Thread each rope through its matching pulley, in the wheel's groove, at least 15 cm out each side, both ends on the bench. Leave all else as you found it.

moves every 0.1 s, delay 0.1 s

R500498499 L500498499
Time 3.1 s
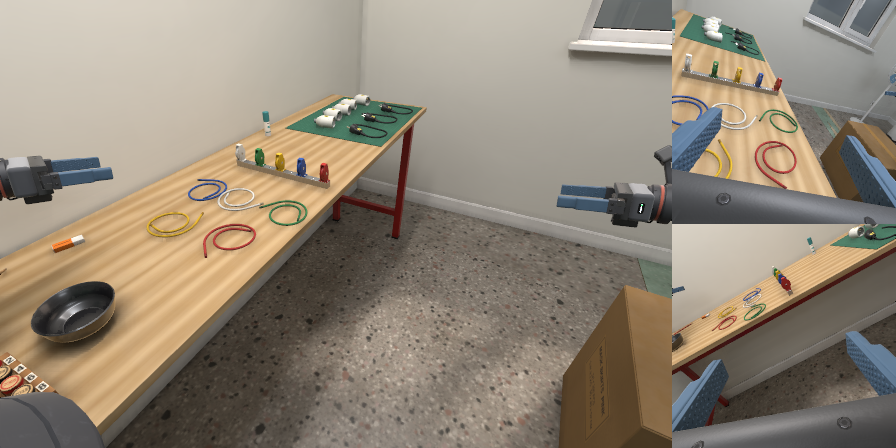C535 R612585398418520554557523579110e666621252 L392569396574517565567484428110e329617250

R500496499 L500496498
R500490499e498492503 L501490498e499490503
R501482498e498484502 L501482498e499481503
R501475498e499478503 L501474499e499475504
R500471498e499476504 L500470498e498475506
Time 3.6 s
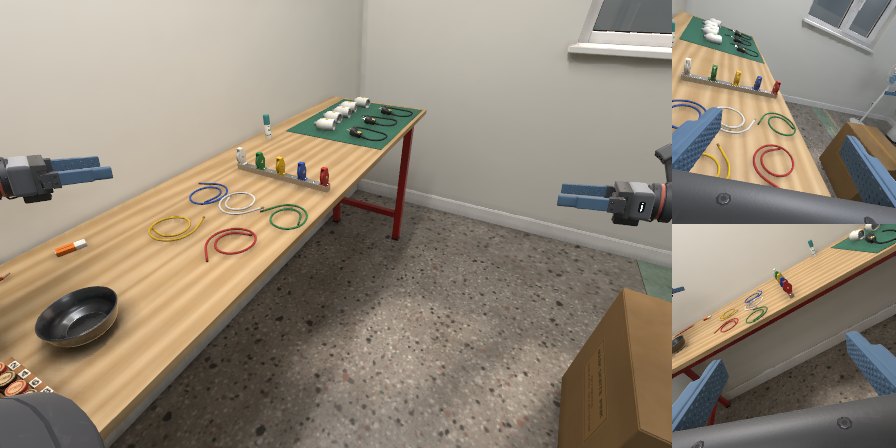C535 R612584398418520554557524579110e666622252 L392569396574517565567483428110e329618250

R500474499e499477504 L500473499e498476505
R500475499e499477504 L500475499e499476504
R501478499e498479503 L501477499e499477503
R501477498e498479503 L501477498e499476503
R500477498e498479503 L500477498e499477503
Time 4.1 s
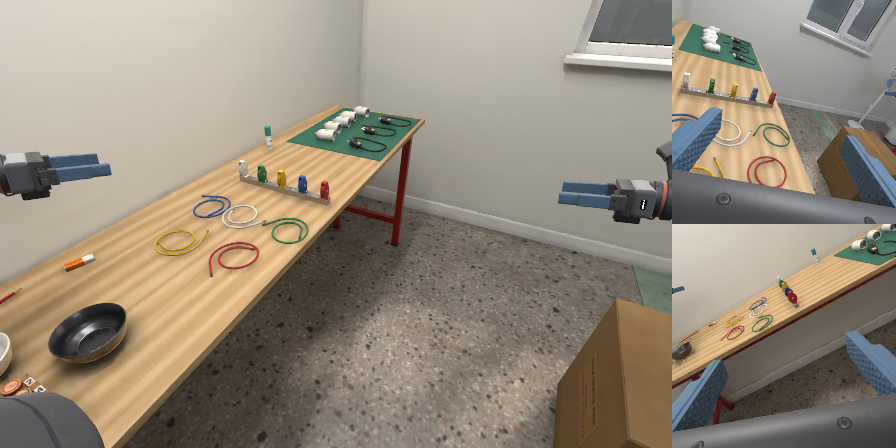C535 R612583398418520554557524579110e667621252 L392567396574517565567483428110e329618251

R500478498e498479503 L500478498e499477502
R500483499e497482502 L500483499e500479501
R501492499e497490502 L501491499e500487501
hold
hold
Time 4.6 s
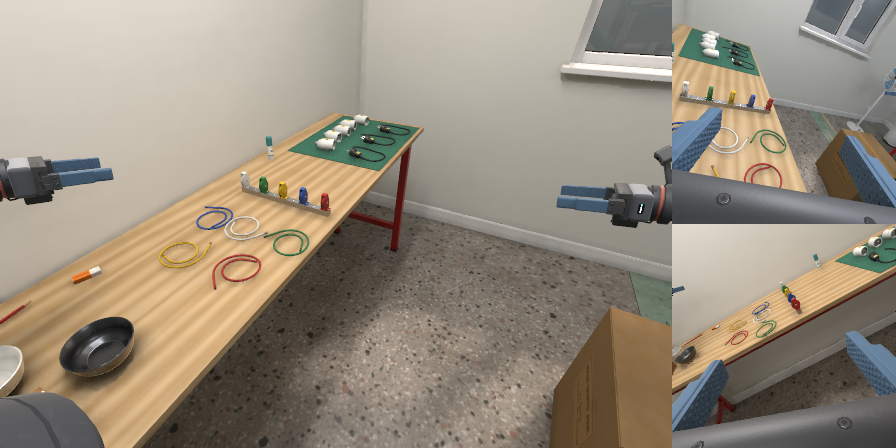C535 R612585398418520554557523579110e666621252 L392570396574517565567483428110e329617250

hold
R500497498
L500498498500500500460
L502498502501499502460
L505498508503498505460
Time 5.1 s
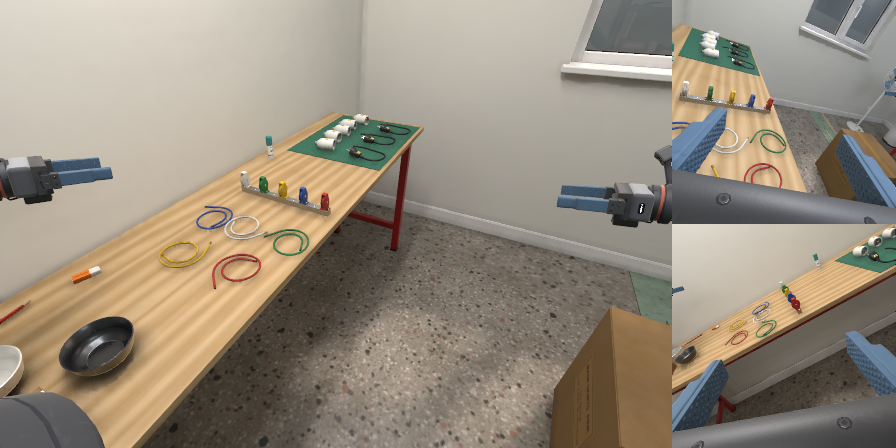C535 R612585398418520554557524579110e666621252 L393569396574518565568484428080e329617250

L509500517505497510479
L512501526507496514500
L515503532509495516500
L517504535510495517500e495487537
L518505537511495516500e498490540
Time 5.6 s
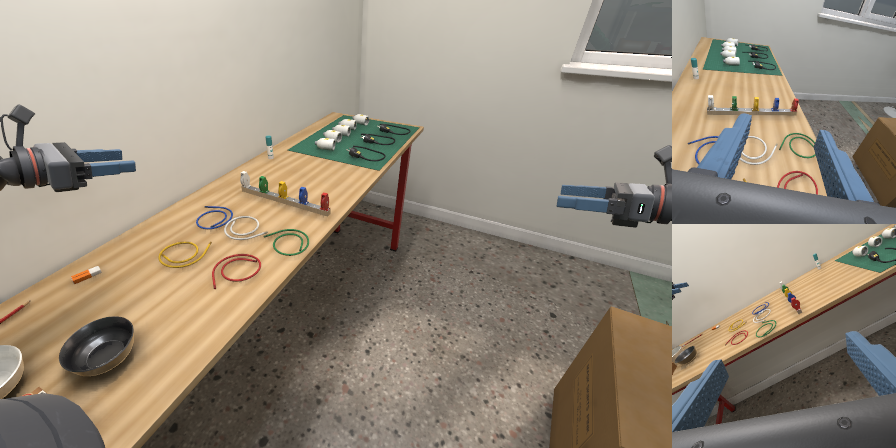C535 R612585398418520554557524579110e666621252 L399572411564525573573510432059e325608262

L518505539512495515500
L519508539513496516500
L520509539513497515500e495475538
L522510540514498515500e497475540
L523512540514498514500e500478542
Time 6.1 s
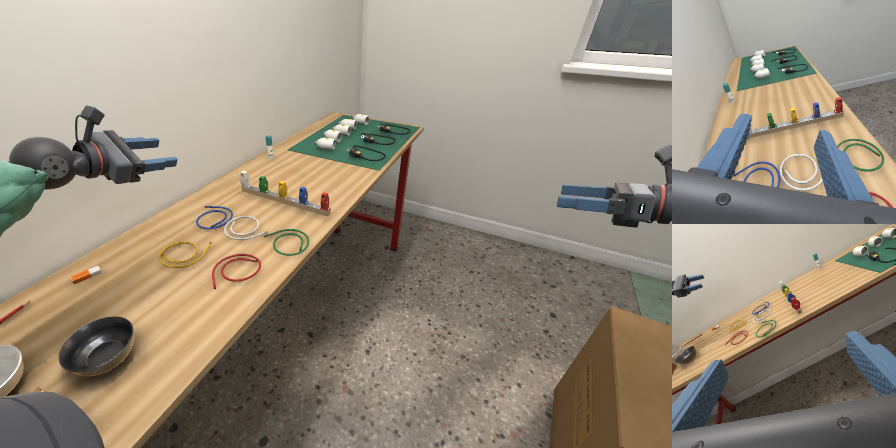C535 R612585398418520554557524579110e666621252 L408576430553524581570541442059e323601276

L523514539515499514500e504482543
L523517539515500514500e506486542
L523517536515502514500e508489541
L522518535515503513500e511494541
L521518532515503513500e512497539
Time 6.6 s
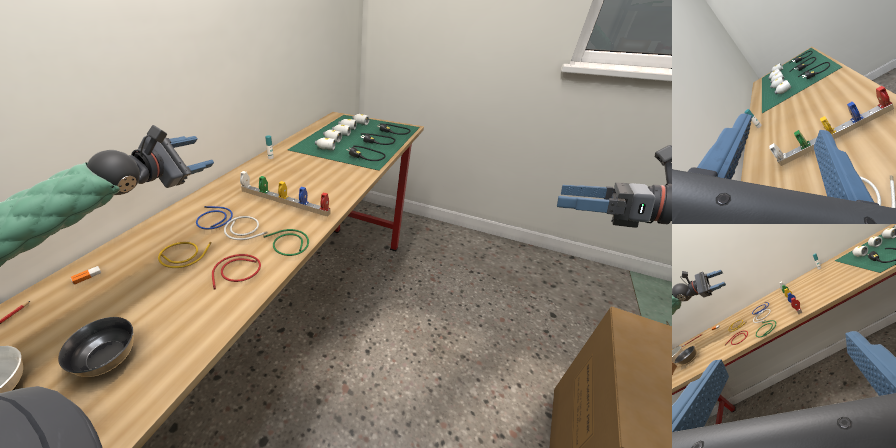C535 R611585398418520554557524579110e666621251 L420586452549514586554573457059e326593299

L520516529514504513500e513498536
L518515525513504512500e513499533
L517514524512505512500e514500532
L516515523512505513500e514500531
L515514523513506513500e515499531
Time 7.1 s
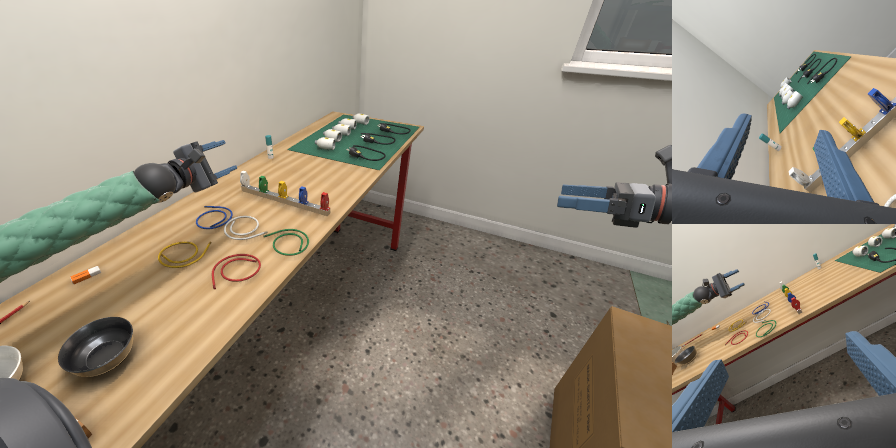C535 R611585397418520554557524579110e666621251 L429594465553506584534589471059e330593311

L514513520513507513500
L512510519513507513500
L509508516512507513500
L506506513511507513500
L503504511510507513500
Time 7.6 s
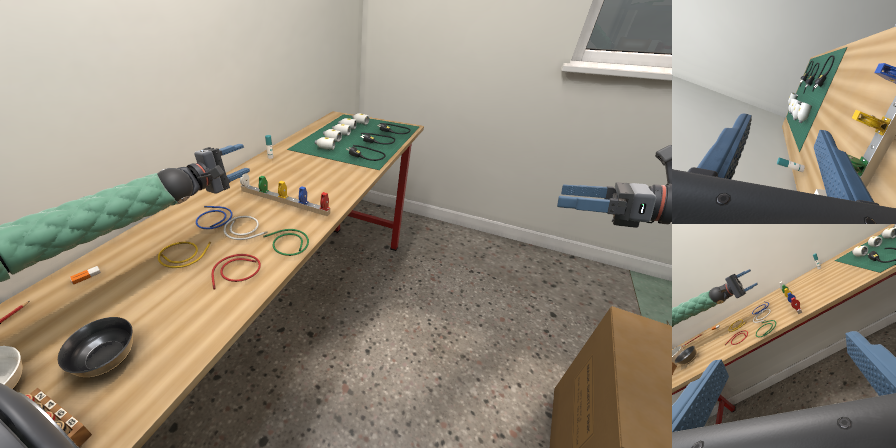C535 R611585397418520554557524579110e666621250 L435602477563502578507599492059e337588326

L502503509510507513500
L500502508510507513500
L498502506510508513500
L497502505510508514500
L496502505509509515500
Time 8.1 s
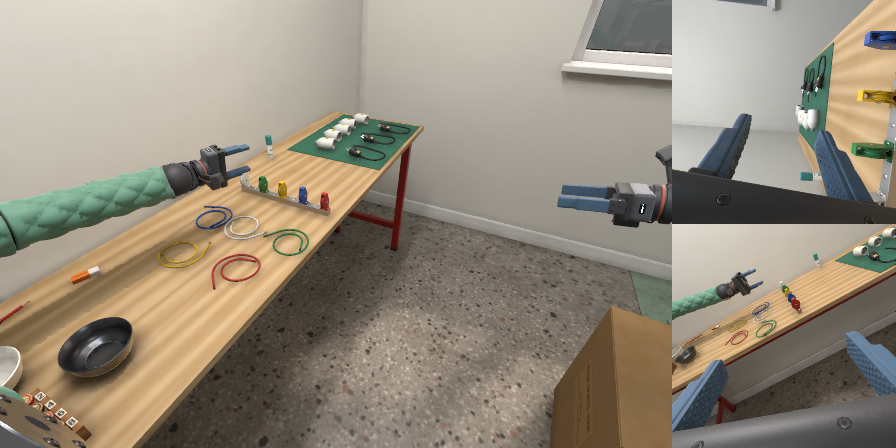C535 R611585397418520554557524579110e666621250 L435604483571504570486599509059e339580332

L495503504508509515500
L494503503508509515500
L494504502508509516500
L493504502507509517500
L492505501506509517500
